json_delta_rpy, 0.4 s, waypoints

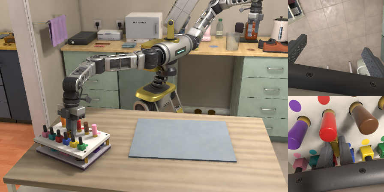R 60 -785 90, 2 -18 -98, 99 14 0, 13. L 381 397 326, 0 0 -100, 0 100 0, 110. Base. Camera 964 -1427 738, -57 71 -42, 79 61 -2

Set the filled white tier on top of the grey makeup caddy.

{"right": {"position": {"x": 0.2, "y": 0.4, "z": -2.6}, "rotation": {"roll": -0.2, "pitch": -0.1, "yaw": 0.0}, "grip": 0.00}, "left": {"position": {"x": -0.1, "y": 0.7, "z": -0.3}}}
